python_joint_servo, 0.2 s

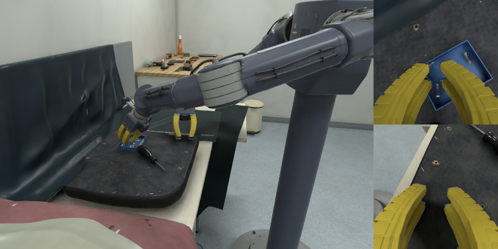R joints 36 30 -53 101 -121 71 -65, 522 3 95, 1 77 -64, 100 1 2, 31. L joints 77 23 -102 78 -129 46 20, 757 45 111, 46 -34 -82, -60 -80 0, 15. Camera 548 957 563, -3 -92 -39, -100 3 1
right.servo_j([0.627, 0.516, -0.927, 1.759, -2.110, 1.235, -1.139])
right.gripper.move(0.031)
left.servo_j([1.340, 0.402, -1.777, 1.358, -2.260, 0.796, 0.344])
left.gripper.move(0.015)

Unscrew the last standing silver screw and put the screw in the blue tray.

right.servo_j([0.622, 0.513, -0.929, 1.747, -2.107, 1.235, -1.143])
right.gripper.move(0.030)
left.servo_j([1.349, 0.409, -1.776, 1.370, -2.258, 0.804, 0.344])
left.gripper.move(0.018)
